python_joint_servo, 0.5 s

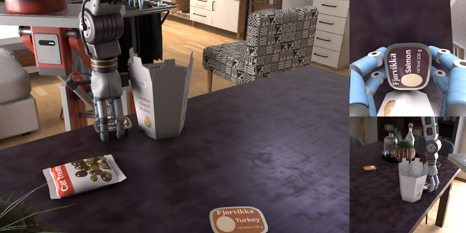R joints -52 60 136 0 -16 -156, 386 258 23, 1 0 -100, -88 -47 -1, 58, tips 18 -38 147, 18 36 147, -18 37 147, -18 -37 147. Torso joints 557. Base. Camera 1183 566 451, -89 -16 -43, -18 98 0
arm.servo_j([-0.914, 1.042, 2.371, 0.008, -0.277, -2.729])
arm.gripper.move(0.058)
arm.move_thumb(0.018, -0.038, 0.147)
arm.move_index(0.018, 0.036, 0.147)
arm.move_middle(-0.018, 0.037, 0.147)
arm.move_ring(-0.018, -0.037, 0.147)
torso.move(0.557)
base.move(0.000, 0.000, 0.000)

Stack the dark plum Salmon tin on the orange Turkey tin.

arm.servo_j([-0.914, 1.036, 2.374, 0.008, -0.275, -2.730])
arm.gripper.move(0.041)
arm.move_thumb(0.018, -0.031, 0.146)
arm.move_index(0.018, 0.025, 0.145)
arm.move_middle(-0.018, 0.025, 0.145)
arm.move_ring(-0.018, -0.025, 0.145)
